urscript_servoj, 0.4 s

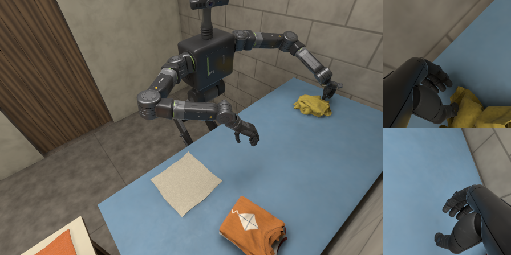R joints 95 58 -102 109 93 -45 -7, 460 -180 972, -1 0 -100, 58 82 0, 39, tips 15 20 124, 21 74 126, 4 74 125, -13 75 122, -27 76 109. L joints 72 63 -93 73 48 -73 103, 487 577 842, 0 0 -100, -18 -98 0, 31, tips 15 -24 125, 21 -69 125, 4 -70 125, -12 -71 122, -28 -73 109. Torso joints 324. Base. Camera 873 -732 1712, -61 39 -69, 61 79 -9
servoj([1.6567, 1.0163, -1.7727, 1.8945, 1.6297, -0.7819, -0.1152]) # right
rq_move(150) # right
set_thumb([0.015, 0.020, 0.124]) # right
set_index([0.021, 0.074, 0.126]) # right
set_middle([0.004, 0.074, 0.125]) # right
set_ring([-0.013, 0.075, 0.122]) # right
set_little([-0.027, 0.076, 0.109]) # right
servoj([1.2570, 1.1020, -1.6182, 1.2697, 0.8419, -1.2726, 1.8049]) # left
rq_move(174) # left
set_thumb([0.015, -0.024, 0.125]) # left
set_index([0.021, -0.069, 0.125]) # left
set_middle([0.004, -0.070, 0.125]) # left
set_ring([-0.012, -0.071, 0.122]) # left
set_little([-0.028, -0.073, 0.109]) # left
set_torso([0.324])
set_base([0.000, 0.000, 0.0000])

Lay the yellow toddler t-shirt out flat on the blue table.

set_thumb([0.015, 0.019, 0.124]) # right
set_index([0.021, 0.075, 0.126]) # right
servoj([1.2270, 1.0547, -1.6141, 1.2001, 0.8469, -1.2670, 1.8365]) # left
rq_move(173) # left
set_thumb([0.015, -0.023, 0.125]) # left
set_index([0.021, -0.070, 0.126]) # left
set_middle([0.004, -0.070, 0.126]) # left
set_little([-0.028, -0.072, 0.109]) # left
set_base([0.000, 0.000, -0.0002])
